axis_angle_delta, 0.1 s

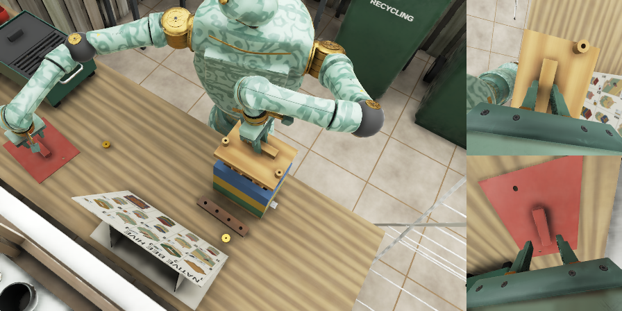R 475 -674 66, -13 -23 -97, 88 -47 -1, 47. L 426 100 303, 9 24 -97, 94 -34 0, 25. Base. Camera 940 78 1175, -47 -5 -88, -22 97 7

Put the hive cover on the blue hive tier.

right position: 0.0 0.0 0.0; rotation: 0.64 -0.45 0.62 0.2
left position: -0.2 0.1 -0.5; rotation: -0.17 -0.99 0.01 0.2; gripper: 0.0
base: 0.0 0.0 0.0
